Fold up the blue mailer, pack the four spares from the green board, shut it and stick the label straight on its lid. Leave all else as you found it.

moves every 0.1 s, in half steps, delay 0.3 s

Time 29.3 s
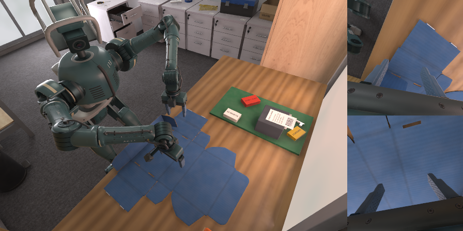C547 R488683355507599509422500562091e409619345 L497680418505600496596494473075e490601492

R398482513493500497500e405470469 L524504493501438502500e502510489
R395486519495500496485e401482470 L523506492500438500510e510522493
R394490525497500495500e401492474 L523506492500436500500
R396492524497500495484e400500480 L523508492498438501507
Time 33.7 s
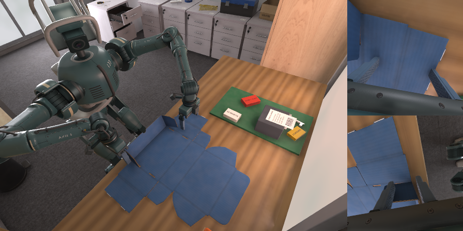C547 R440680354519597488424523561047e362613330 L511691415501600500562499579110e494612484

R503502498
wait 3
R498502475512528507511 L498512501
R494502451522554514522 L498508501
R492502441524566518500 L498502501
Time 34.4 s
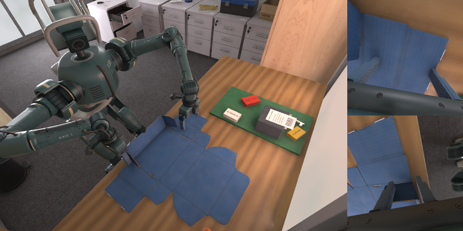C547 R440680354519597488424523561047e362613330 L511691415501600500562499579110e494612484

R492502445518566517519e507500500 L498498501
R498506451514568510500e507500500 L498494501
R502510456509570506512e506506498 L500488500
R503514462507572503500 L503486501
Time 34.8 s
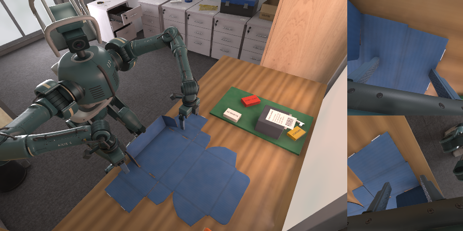C547 R439680345508600495446508584069e362615330 L511691415500600500562500579110e494612485

R506516465506570501512 L504488502
R508516466504570499500 L506492508497500502500
R508518466504572499512e501518494 L510492515495500503500
R508516468504572499500e501518494 L514492517495500503500
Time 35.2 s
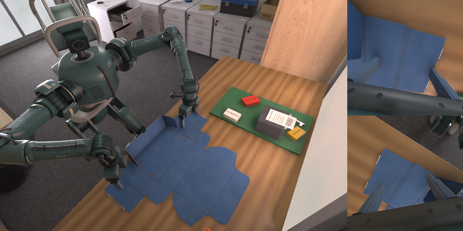C547 R439682337501600501489499599089e364616329 L511690415500600500563500578110e494611485

R506514470504566499500 L514492517495500503500
R504510481503542501500 L509496511
R503504493
hold
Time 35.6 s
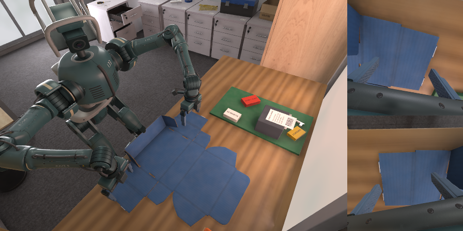C547 R440686329503600504547495588110e364619328 L513687418498600497562503578110e495611489

hold
hold
hold
R498500501
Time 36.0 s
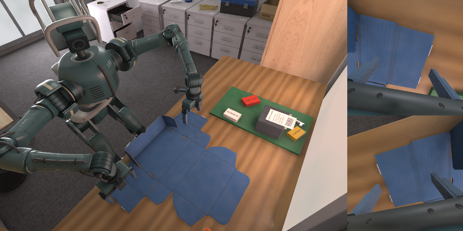C547 R441687326503600504562495578110e365620328 L514687419497600496562505578110e495611491

hold
R498500501
hold
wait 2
R501510497 L499512498
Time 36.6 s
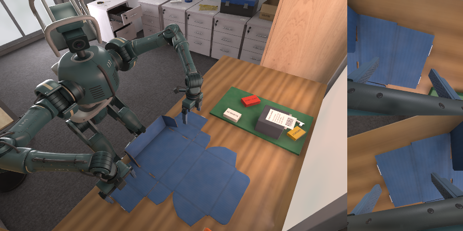C547 R441687326503600504562495578110e364620328 L514687419497600496562505578110e495611491

R504520495 L499522498
R504526495500498500500 L499526498500498500500
R505524497 L498522497
R507514503 L494514494e499500491
R510508508 L491508489
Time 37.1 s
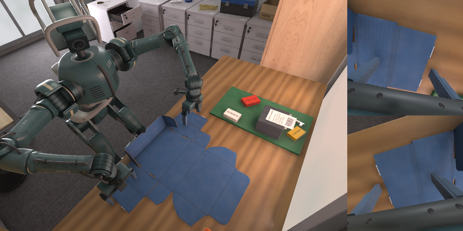C547 R441690326503600504562495578110e365621328 L514690419497600496562505578110e495613491

R514508514 L486508483
R514508517 L485506481498500504500
R512506514 L488506486
hold
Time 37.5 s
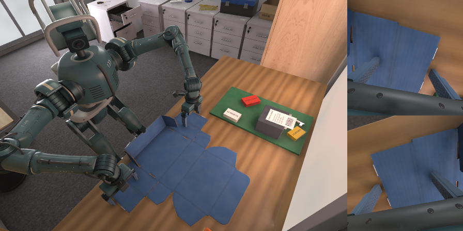C547 R442691326502600503562496579110e367621328 L514691418499600497562503579110e495613489

hold
R507496507 L494498494
R507488507 L494488494
R507476510 L492476491
R508468512 L489468488
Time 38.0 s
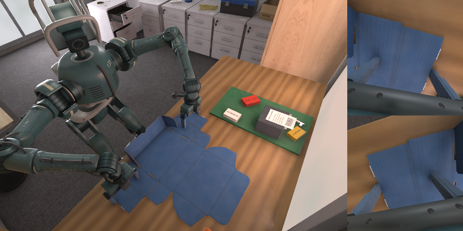C547 R443692327501600502562498579110e368621328 L513691417499600498561503579110e495613487

R513464516 L487464484
R516462521 L484462479
R519462526e512480507 L479462476e489480488
R522466529 L477466472
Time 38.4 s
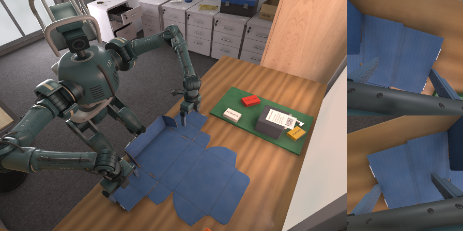C547 R443688327502600503562496579110e368620328 L512688417498600498561503579110e495611488

R520474527 L478474474
R515490519 L484490479
R501514502 L498514497
R487536484 L512536514
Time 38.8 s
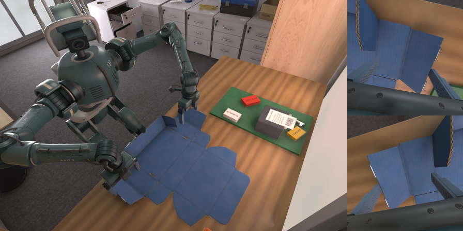C547 R446679331502600502562497579110e370616330 L510678413498600498561503579110e492607486

R482550476 L518550524
R482550476 L517550522
R485546481 L515548519
R489540488 L512540514e507516507
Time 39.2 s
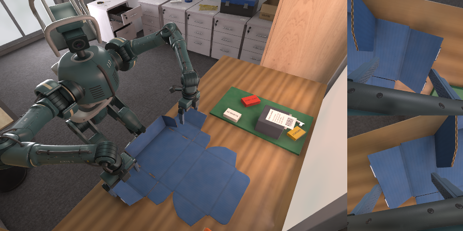C547 R444682329502600503561497579110e369617329 L511682415498600497561503579110e493608487

R501518502503500498500 L499518498497500502500e502504499
R512494514503500498500 L488494486495500503500
R514474517504500495500 L485474481495500503500
R513464516e501482504 L487462484497500502500
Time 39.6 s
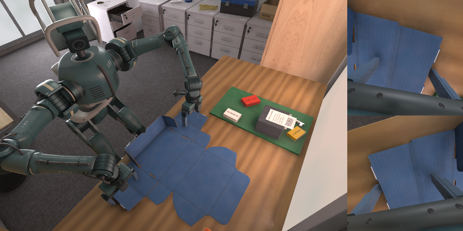C547 R442691326503600504561495579110e366622328 L514691419497600496562505579110e495613490

R512454518505500497500 L485452481497500502500
R517450522505498497492 L484450479495500503492
R518446524 L482446476495500503500
R522440526503500498488 L477442472498500504488e487476487
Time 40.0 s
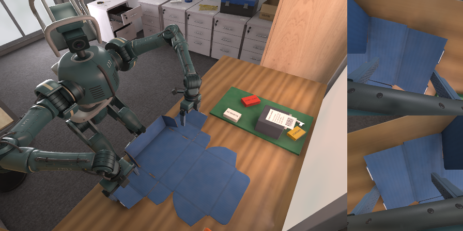C547 R444685329506600506561491579110e366620328 L511685415495600493561508579110e495611490

R524442532503500498500 L473442467498500504500e484474479
R530446538505500497491 L470446462497500502492e485478477
R533452543 L465452458497502502500e483482471
R535458546502500499495 L462458453497502502495e481484464
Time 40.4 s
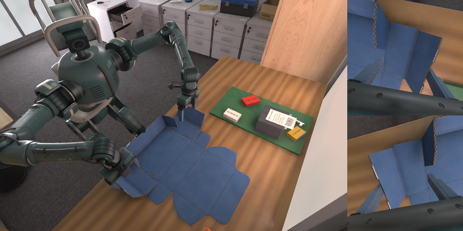C547 R448675333507599509561489578095e369616329 L508675411493599491561511579094e493607488

R539466551 L460466450e480486458
R535476546 L465478454500500500500
R504502502497500502500 L497502495503500498500
R467526457492500506500e476506492 L535524542508500494500
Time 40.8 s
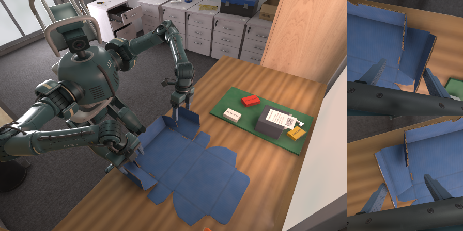C547 R456663343508599511561487578081e375611332 L500663401492599489561514578081e489603482

R450538435492500506500e458514487 L553536566508498494500
R449538433493500504503 L553540566506500494503
R452542436 L551542562504500495500
R464542438498500501508 L552542549502500499508
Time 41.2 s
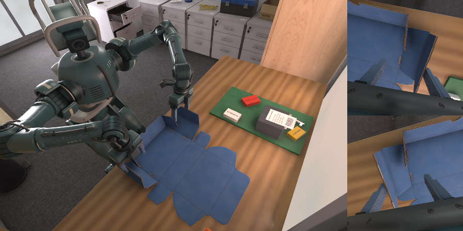C547 R454664341505600507561492579081e377609333 L502664403495600494561508579081e488602479

R502526441 L557526513e509520496
R540508445498500501506 L564508474500500500505
R566496451 L564496448502500499500
R572490457500500500500e582494518 L559492441
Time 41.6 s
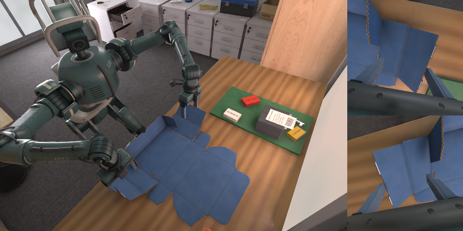C547 R445673327504600504561494579091e368614330 L513673415496600495561506579090e492606488

R572492467499500498505e579496522 L547494437499500498506
R568502479498500497500e572504522 L535504436498500497500
R567516499496500493509 L517516436496500493508
R562534521492500491500 L493534435493498490500
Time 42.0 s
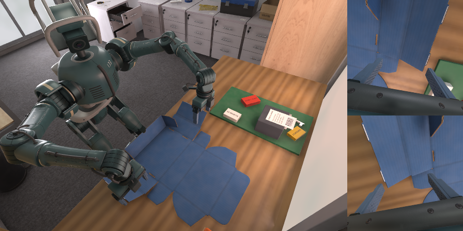C547 R457672318503600505561495579097e382615332 L525672406496600496561505579095e491612474

R550550539491500489500 L474550443492498488500
R532562541493502490500 L468564459493500490500
R515558531496502493500 L475558476494500494500e509506506
R504534514 L486532490
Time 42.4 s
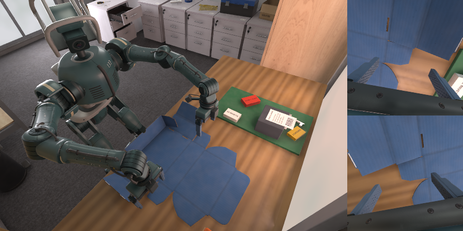C547 R472677319508600500561495579110e394616336 L527677390501600492561505579109e485622457

L496508498
hold
hold
hold
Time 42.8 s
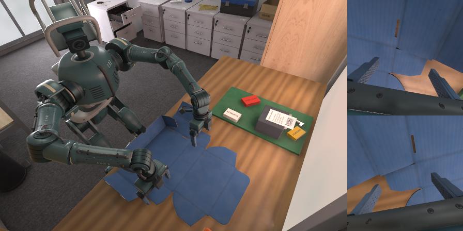C547 R476687324511599497561495579110e395620335 L523687386505599489561505579109e485623458

hold
hold
L500498500
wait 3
R501512502 L497510499
R502522503 L497520499
R502526503 L499526498
